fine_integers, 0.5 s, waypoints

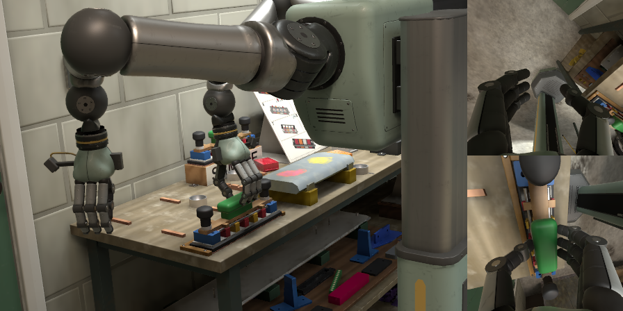R 393 -12 85, -19 2 -98, -98 0 19, 34, tips 0 -26 144, 23 26 146, 0 26 146, -23 26 146. L 414 397 156, 0 -2 -100, 50 -87 2, 50, tips 0 34 145, 23 -33 147, 0 -34 147, -23 -33 147. Base. Camera -567 1221 585, 60 -76 -25, -79 -60 -6
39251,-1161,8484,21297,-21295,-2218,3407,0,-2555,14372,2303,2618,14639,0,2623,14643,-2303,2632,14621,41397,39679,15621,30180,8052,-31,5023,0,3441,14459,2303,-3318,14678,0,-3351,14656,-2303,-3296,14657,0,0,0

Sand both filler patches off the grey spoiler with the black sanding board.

39388,-4299,15114,21349,-21330,-2243,1921,0,645,12872,2303,818,14139,0,823,14143,-2303,832,14120,41330,39663,15660,30178,8053,-26,5042,0,3395,14460,2303,-3371,14667,0,-3323,14656,-2303,-3327,14646,-4,-19,2
